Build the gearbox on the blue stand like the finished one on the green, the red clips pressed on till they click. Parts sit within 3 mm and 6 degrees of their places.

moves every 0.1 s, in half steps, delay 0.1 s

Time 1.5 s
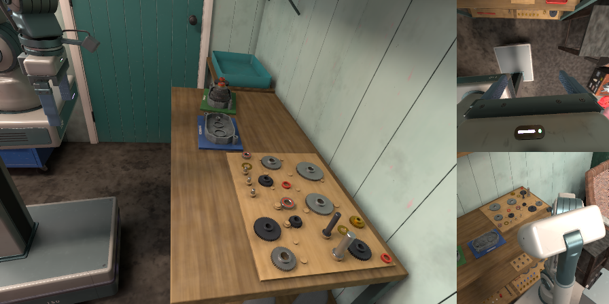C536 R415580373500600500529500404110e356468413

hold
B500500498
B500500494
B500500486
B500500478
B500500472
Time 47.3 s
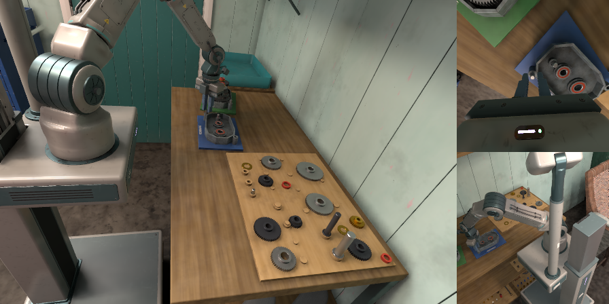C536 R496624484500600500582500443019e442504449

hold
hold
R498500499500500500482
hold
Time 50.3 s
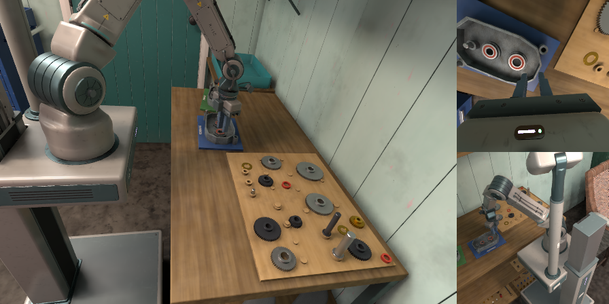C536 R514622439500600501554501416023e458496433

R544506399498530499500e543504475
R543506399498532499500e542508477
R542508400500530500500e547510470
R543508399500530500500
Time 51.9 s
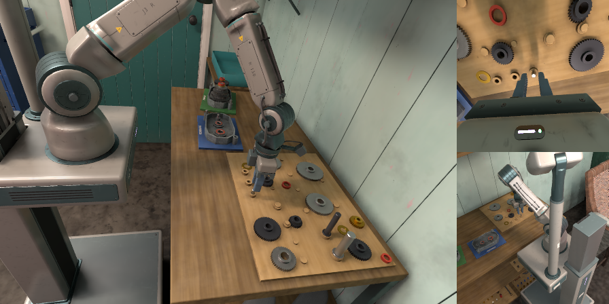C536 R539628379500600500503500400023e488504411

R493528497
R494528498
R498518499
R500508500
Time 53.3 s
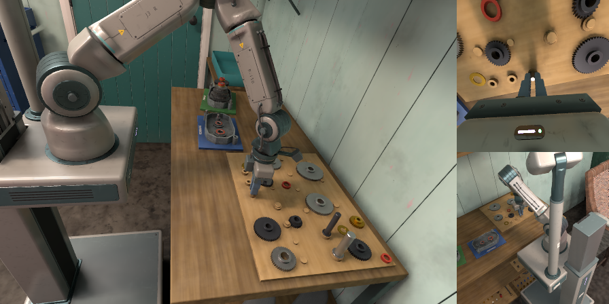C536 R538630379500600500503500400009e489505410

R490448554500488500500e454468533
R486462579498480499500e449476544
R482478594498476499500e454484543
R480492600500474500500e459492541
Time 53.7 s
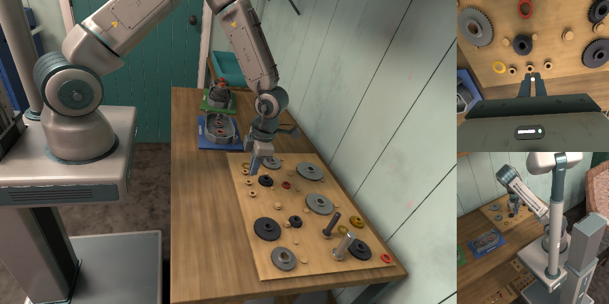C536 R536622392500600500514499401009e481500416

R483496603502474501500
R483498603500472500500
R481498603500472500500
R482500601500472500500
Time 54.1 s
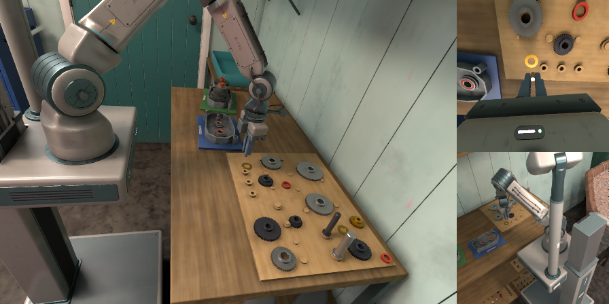C536 R532621417500600499536499407009e471499426

R483498602502474501500e469508539
R482500599502476501500
R483500593500480500500
R485504576500486500500
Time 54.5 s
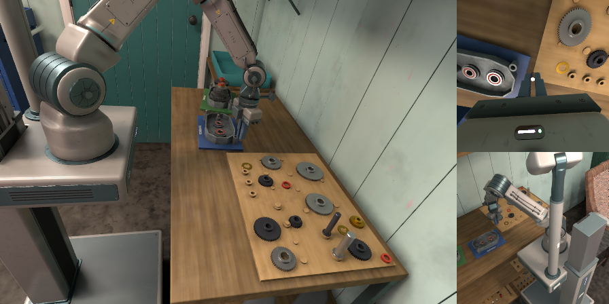C536 R528621438500600500552500415009e465501434

R490510554500492500500
R493510532
R497506512
hold
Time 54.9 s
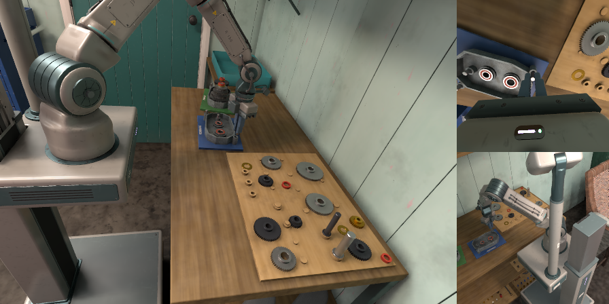C536 R527623446500600500555500417009e463503438

hold
hold
R497504497
R496508494
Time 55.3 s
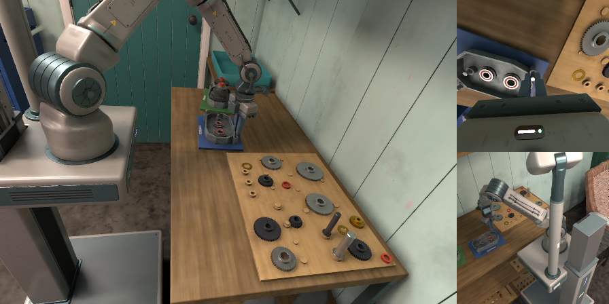C536 R527623446500600500555500417009e463503437

R498510495
R501510498
R501510498
R500512500
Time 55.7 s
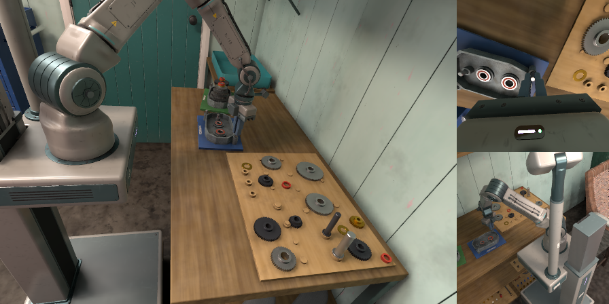C536 R526625445500600500555500417009e464504438

R500518500
R500528500
R501534498
R501536498
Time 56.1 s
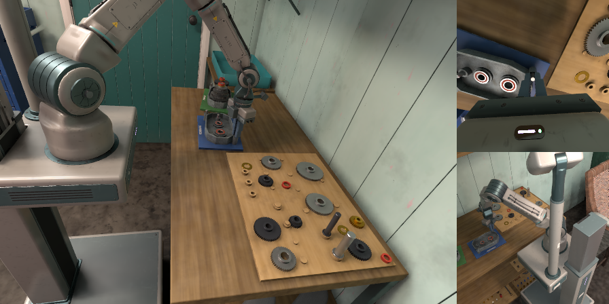C536 R526627446501600500555500417009e466505438

R501534498
hold
R504502502500500500500
hold
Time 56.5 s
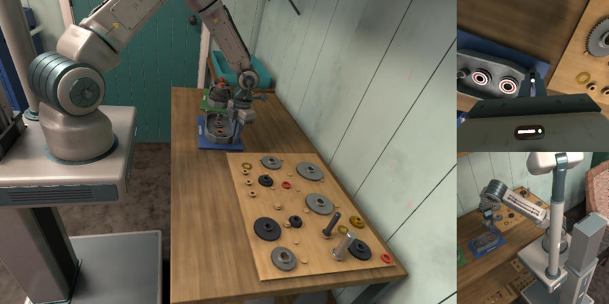C536 R526628446500600500555500417009e466506438

hold
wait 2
R502500501
R500500500
hold
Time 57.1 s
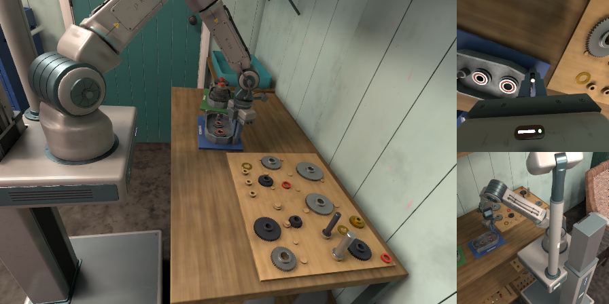C536 R526628446500600500555500417009e466506438

hold
hold
R500498500501500498510
hold
R500500500500500500500
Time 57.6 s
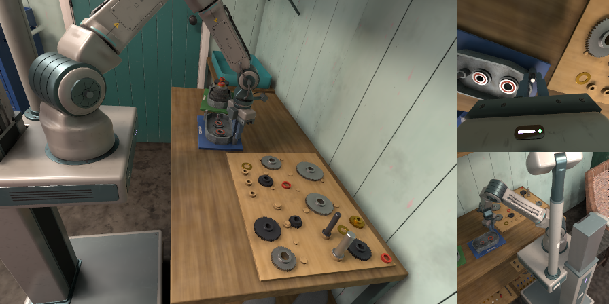C536 R526628446501600500555500417019e466505438

hold
hold
hold
R503474497
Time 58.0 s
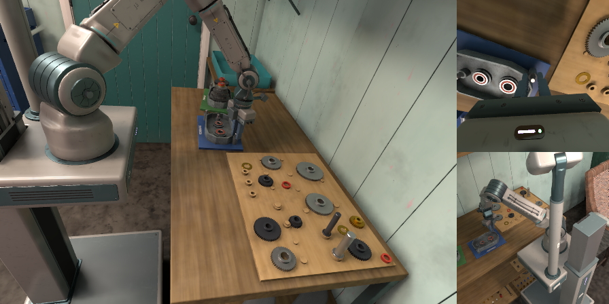C536 R526628446501600500555500417019e466505438

R511450489501502498516
R535448467502506496500
R560464445502508496500
R578484433502510494500
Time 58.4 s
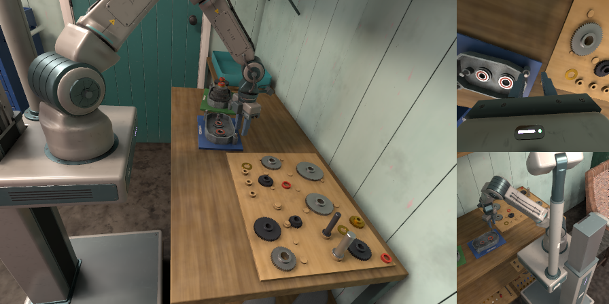C536 R531619441502600501553499415035e465501435

R583500426503512493500e550514473
R584508425504514491500
R583510426504514491500
R583510426502514490500
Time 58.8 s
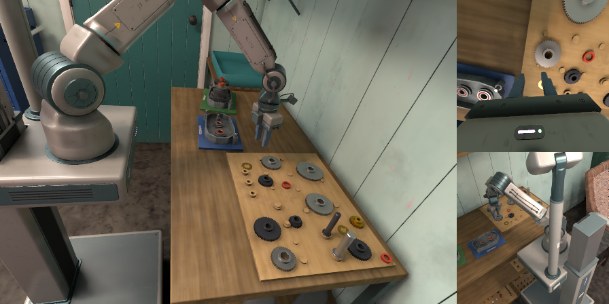C536 R551620423509600503543499410035e478505426

R585508427503514488500
R585510427505516489500
R584510425505516489500e550534463
R584508425503516488500
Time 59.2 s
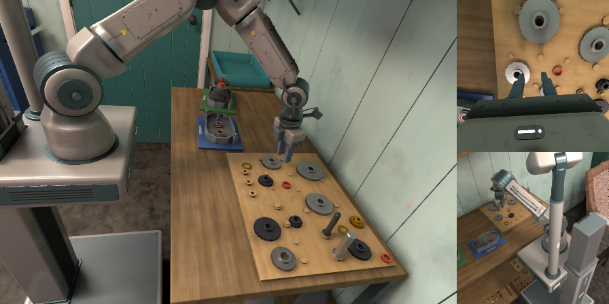C536 R567621409516599504534498406035e487509419

R583508426503516488500
R583508426505516489500
R584508425504516491500
R585508427502514490500
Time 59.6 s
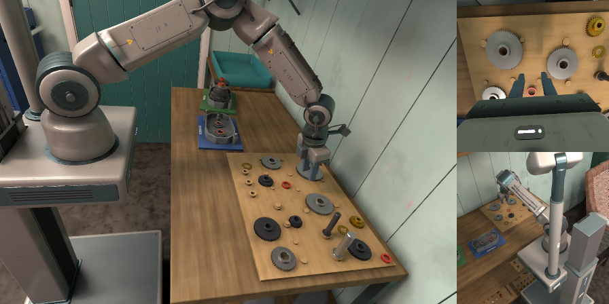C536 R587623391524597504521499402035e501520408

R585508427503514488500
R583508426505514489500
R582508424504512491500e540568445
R580510429503510493500
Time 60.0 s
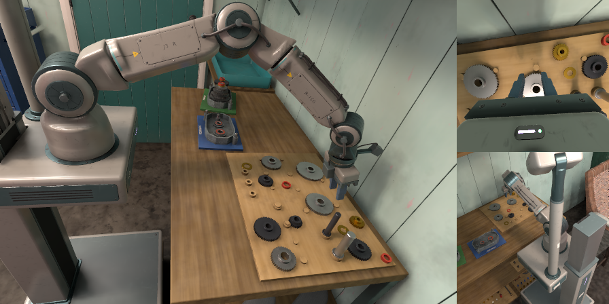C536 R603625376531595504512500401035e508529399

R572512437500510494500
R556514450500506494500
R537516468502504496500
R519510486
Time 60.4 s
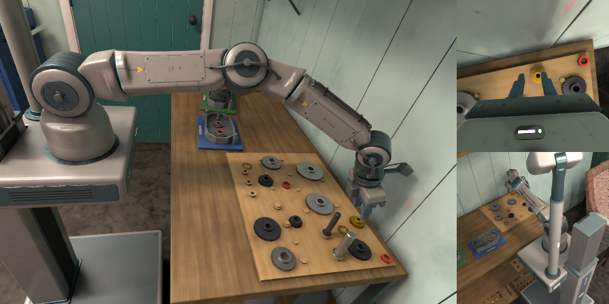C536 R617628364534594503507500400035e515545386

hold
R500498500
hold
R500498500
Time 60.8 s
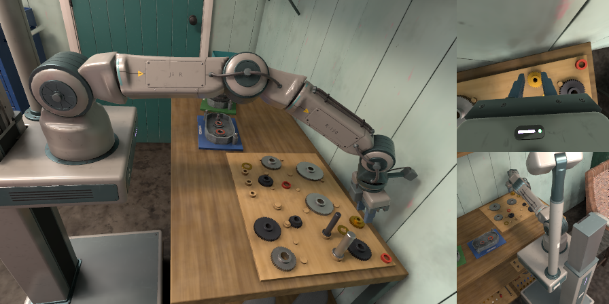C536 R618629363535594503506501400035e516549383

R494492498499506502500
R490488494498514504500
R490498494500518504500
R492510494500518504500
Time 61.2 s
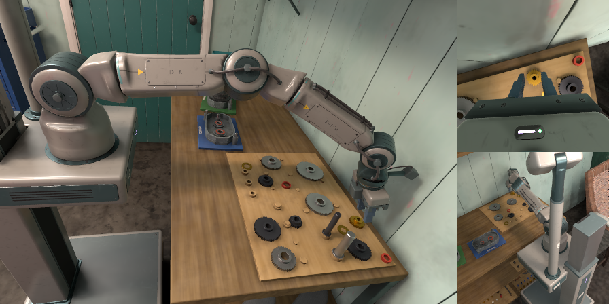C536 R617627362533594500499500400035e516548385

hold
R498504499
hold
hold
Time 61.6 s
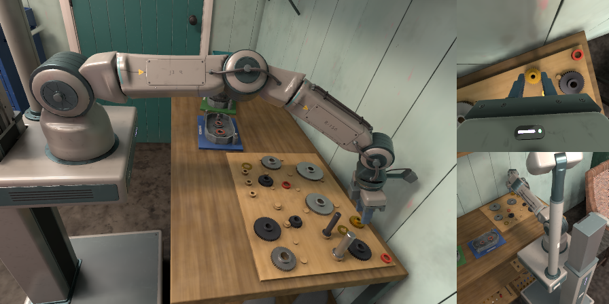C536 R616629361532595498493500400035e516549385

R500512500500502500500
R500522500
R500524500499500502500
R500514500
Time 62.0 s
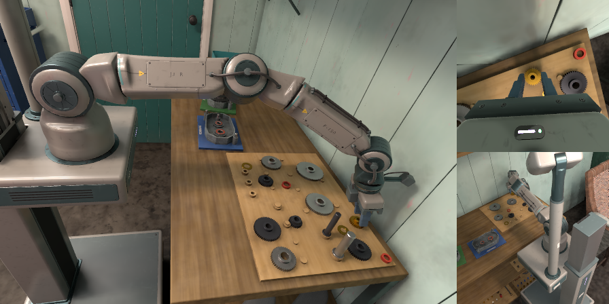C536 R616632361531595498492500400035e516551385

hold
R500502500
hold
hold
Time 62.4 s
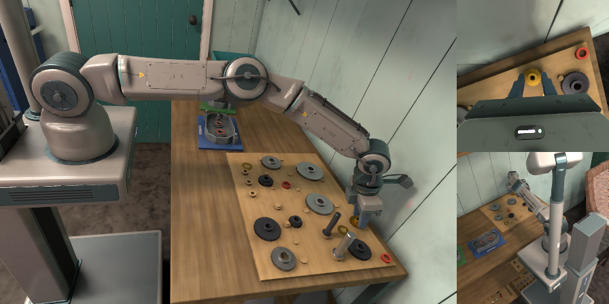C536 R616634361531595498492500400035e516552385

R500498500500500500466
hold
hold
hold
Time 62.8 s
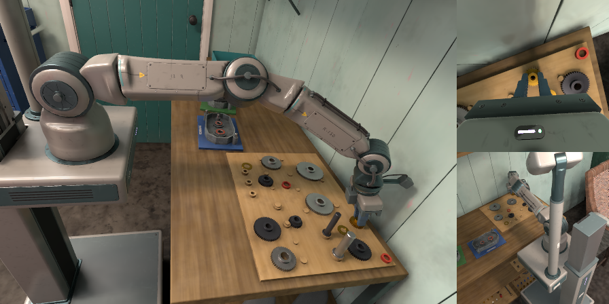C536 R616633361531595498492500400020e516552385

R499496502
R492478508
R483460519501498498500
R460460544500492500500
R439474568500488500500
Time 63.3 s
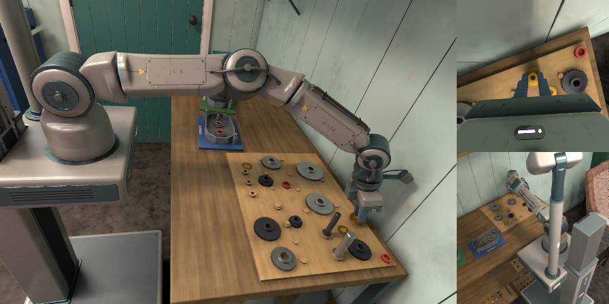C536 R613628364532595498494500400020e514542391

R427486580500484500500e460418574
R424492583499484502500e457428567
R425494581499482502500e456434553
R425494581499482502500
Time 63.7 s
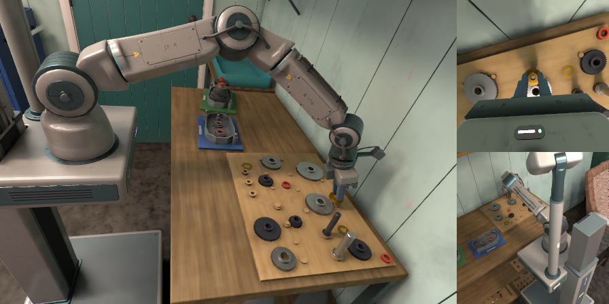C536 R598625382532595502505500400020e504525405

R424494583500480500500
R426492584500480500500
R427492582499480502500
R427494582499478502500
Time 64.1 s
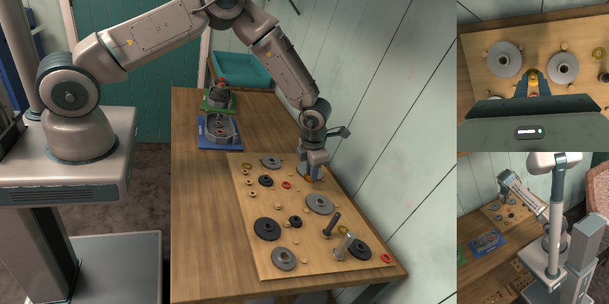C536 R582624400531595506520500402020e495513412

R427494582500478500500
R425494581500478500500e458462523
R425494581502478501500e457466525
R426494584502478501500e458470522
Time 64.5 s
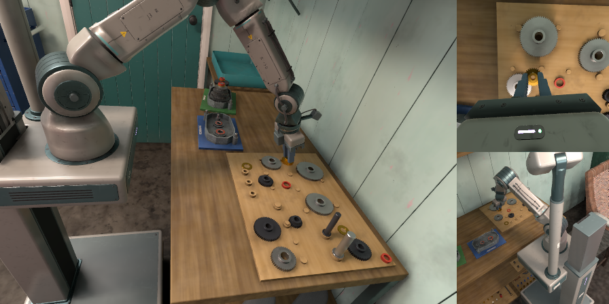C536 R566623418530595511536500407020e485504417

R425494581499478502500
R425494581499478502500
R426494584500478500500
R427494582500478500500
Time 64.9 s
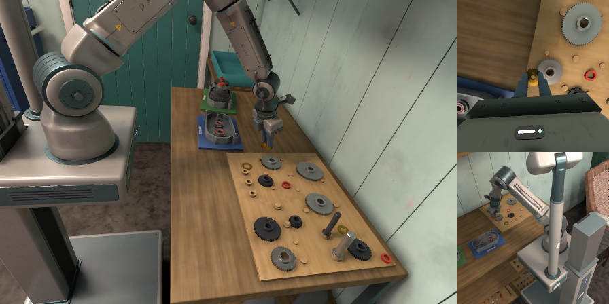C536 R550622436527595516551500414020e476499421

R425494581500478500500
R424492583502480501500
R425494581500480500500
R425494581500480500500
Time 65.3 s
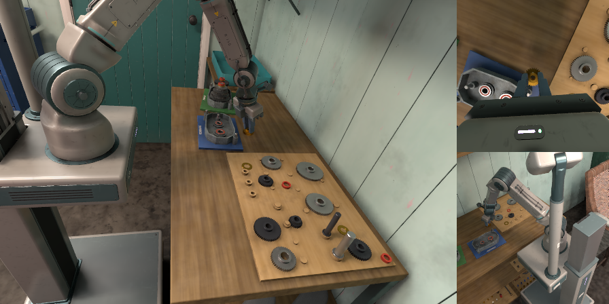C536 R536621451525595519562500422020e469496424

R425494581500482500500e448496537
R427494580500484500500
R429496576500486500500
R436496569500488500500
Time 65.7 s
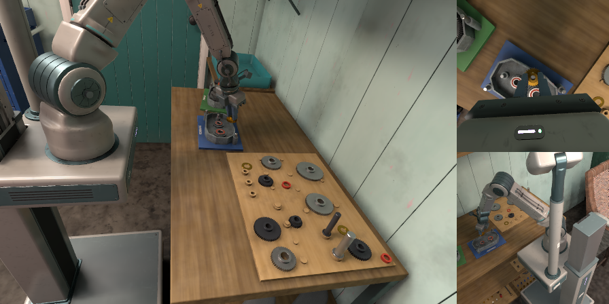C536 R520620469522595522573500431020e458495432

R452502553500490500500
R467510536
R484508517
R496502505502500501500
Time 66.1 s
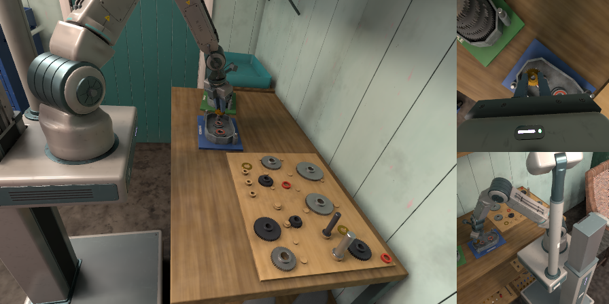C536 R509621482520595524577499436020e450496438

R500498500
hold
hold
R503500499
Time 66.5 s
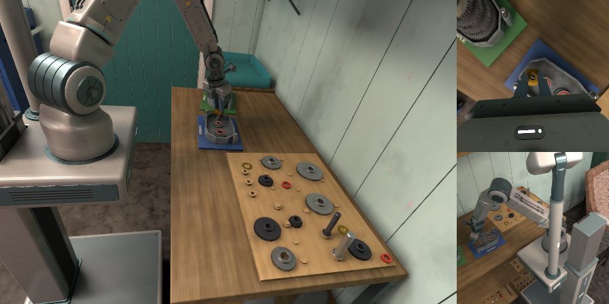C536 R508621482520595524577500436020e451496437

R504502500
R503506499
R501508498
R501512498
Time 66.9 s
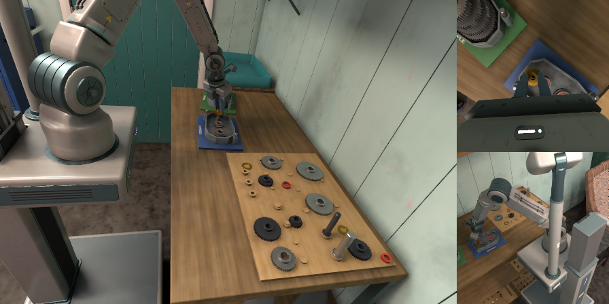C536 R509622482520595524577500436020e452497438

R500514500
hold
R500504500
hold
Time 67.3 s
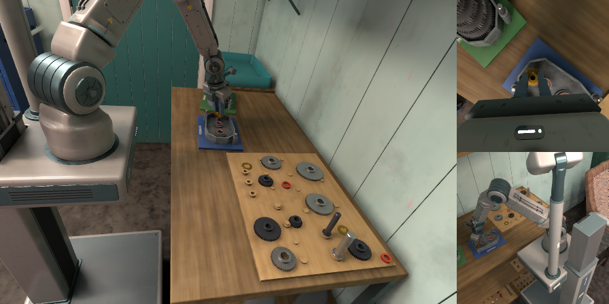C536 R509624482520595524577500436020e453498438

hold
R500506500
R500512500
R501514498
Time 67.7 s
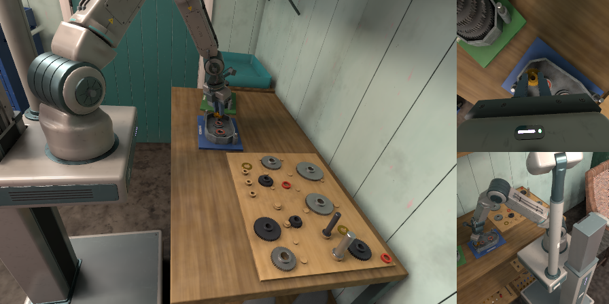C536 R509625482520595524577500436020e454498438

R501510498500500500510
R500506500
hold
R498500499
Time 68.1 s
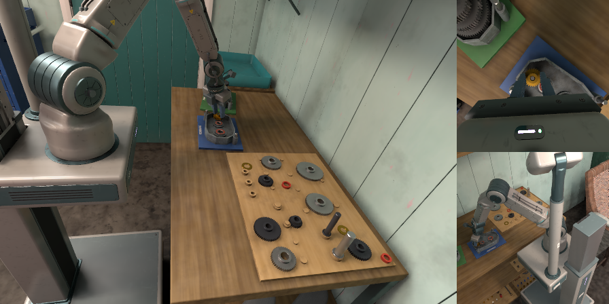C536 R509627482520595524577500436030e455499438

hold
hold
R500500500
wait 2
R506478492499502502500
R513458479499504502500
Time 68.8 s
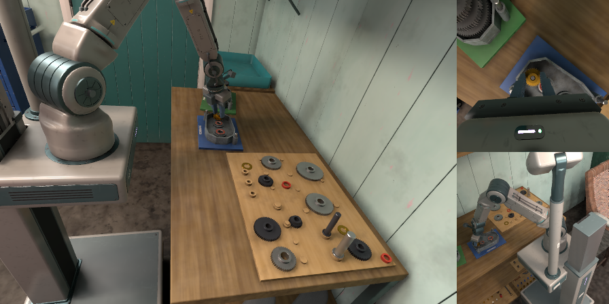C536 R509627482520595524577500436030e455499438

R526452453499510502500
R543462429498514504500e504476469
R555476417498516506500e519484469
R555488410498518506500e530490469
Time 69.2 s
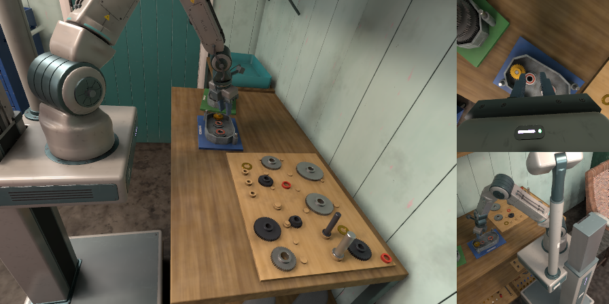C536 R517617468519596521571501429030e455493432

R556494408498520506500e534494471
R557494407498520506500e533498473
R556494408497520507500e532502476
R556494408497522507500e533504479
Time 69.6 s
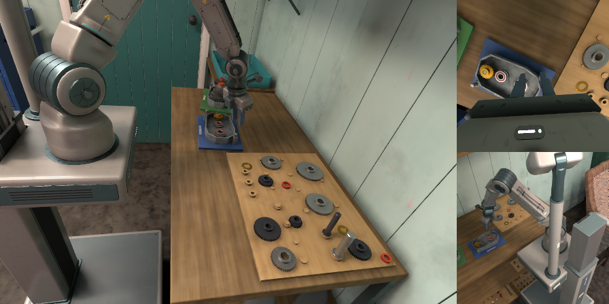C536 R529616448518597517559503419030e462492425

R556494408497522507500e535506480
R556494408498522506500e536510481
R556494408498524506500
R556494408497524507500
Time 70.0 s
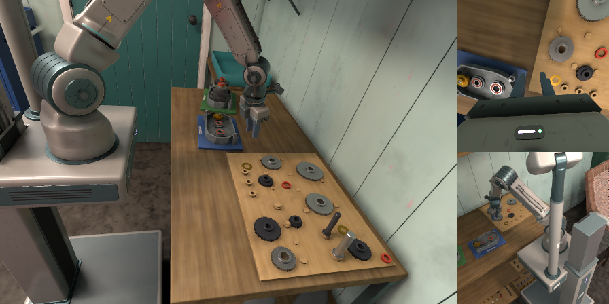C536 R541614428515598512544504410030e470494421

R556494408497524507500
R556494408497524507500
R553494410497524507500
R556494408497524507500e544530484
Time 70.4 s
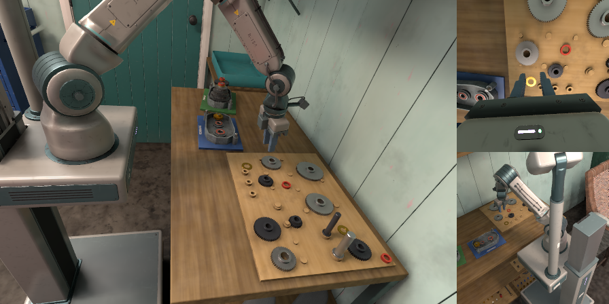C536 R553613408511599508527504404030e480499416

R556494408498524506500e546534483
R555494410498522506500
R554494408497522507500
R556494408497522507500
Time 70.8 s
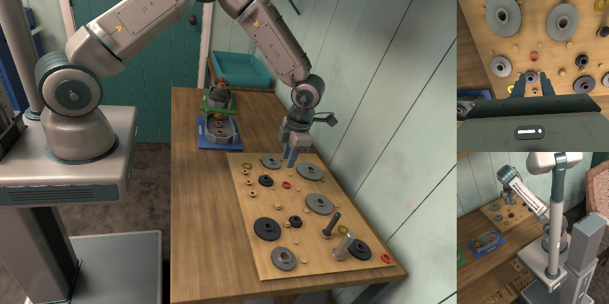C536 R565612388507600504510503401030e490506411

R555494410498522506500
R555494410498520506500
R556494408496518505500e549552451
R556494408498518504500e546554448
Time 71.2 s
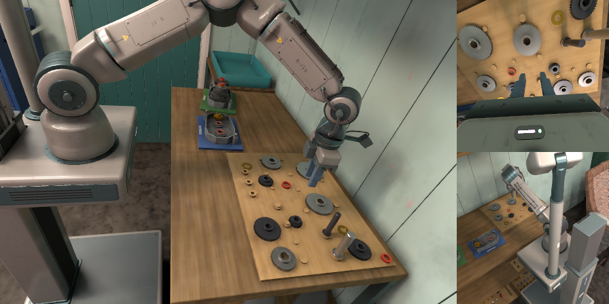C536 R577610368503600501494501400030e501516400

R553496416498516504500
R546498422498514504500
R536504441
R525508461500504500500
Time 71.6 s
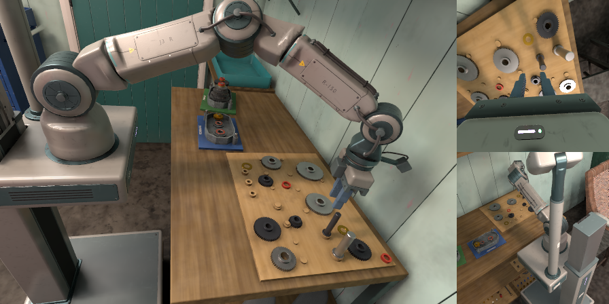C536 R586610352500600500485500401030e509527388

R512508481
hold
hold
R500498500
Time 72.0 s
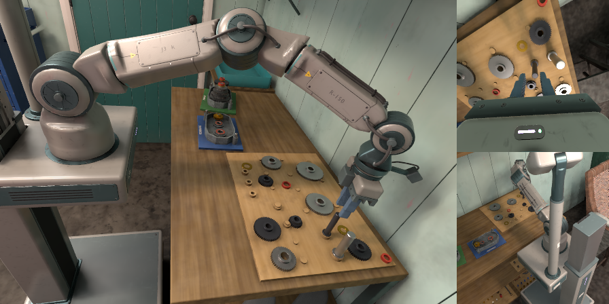C536 R588611349500600500484500401030e511530385

hold
R495506496
R492512492
R493516495
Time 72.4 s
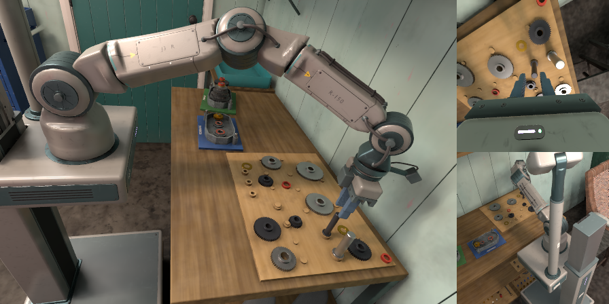C536 R587612348500600500484500401030e511529385

R497522497
R500530500
R500534500
R499528502
